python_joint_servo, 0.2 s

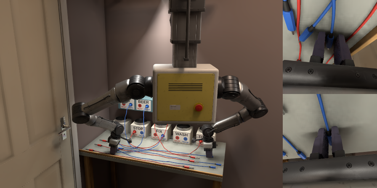R joints 53 45 -111 114 -137 70 12, 292 -219 15, -3 -12 -99, 96 -27 0, 11. L joints 17 65 -62 105 41 -66 129, 329 425 17, 3 18 -98, -99 15 0, 21. Torso joints 537. Base. Camera -1231 137 838, 96 6 -26, 6 -100 -1
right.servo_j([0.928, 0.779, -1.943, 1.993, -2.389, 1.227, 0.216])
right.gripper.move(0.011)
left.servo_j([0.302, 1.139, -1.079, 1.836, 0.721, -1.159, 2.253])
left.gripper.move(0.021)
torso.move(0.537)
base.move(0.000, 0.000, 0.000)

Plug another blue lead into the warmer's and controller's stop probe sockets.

right.gripper.move(0.000)
left.servo_j([0.302, 1.128, -1.082, 1.851, 0.684, -1.190, 2.281])
left.gripper.move(0.000)
